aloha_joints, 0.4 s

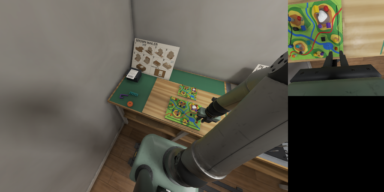R joints 7 17 -13 141 10 23 -27, 343 -100 86, 0 0 -100, -1 -100 0, 22. Torso joints 526. Base. Camera -2 176 724, 51 20 -84, 37 -93 0
[0.118, 0.304, -0.219, 2.455, 0.175, 0.394, -0.480, 0.20, 0.526, 0.000, 0.000, 0.000]

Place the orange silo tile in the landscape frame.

[0.063, 0.157, -0.272, 2.426, 0.082, 0.564, -0.391, 0.71, 0.526, 0.000, 0.000, 0.000]
